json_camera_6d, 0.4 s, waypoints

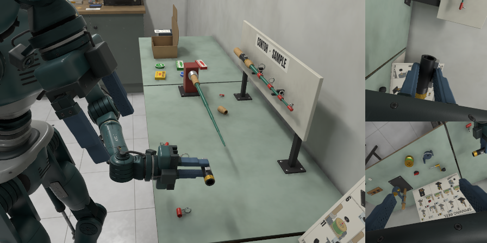R -98 9 438, 37 82 44, 12 -51 85, 110. L 53 122 808, 98 4 18, 13 -85 -51, 24. Base. Camera 1505, 2 -85 -52
{"right": {"position": [-0.098, 0.009, 0.438], "rotation": [-0.923, 0.262, 0.282, 0.115, -0.512, 0.851], "gripper": 0.110}, "left": {"position": [0.053, 0.122, 0.808], "rotation": [-0.138, -0.520, 0.843, 0.128, -0.853, -0.506], "gripper": 0.024}, "base": [0.000, 0.000, 0.000]}

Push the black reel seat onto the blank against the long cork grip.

{"right": {"position": [-0.098, 0.010, 0.438], "rotation": [-0.927, 0.249, 0.280, 0.119, -0.514, 0.849], "gripper": 0.110}, "left": {"position": [0.053, 0.123, 0.808], "rotation": [-0.138, -0.522, 0.842, 0.131, -0.852, -0.507], "gripper": 0.000}, "base": [0.006, 0.011, 0.000]}
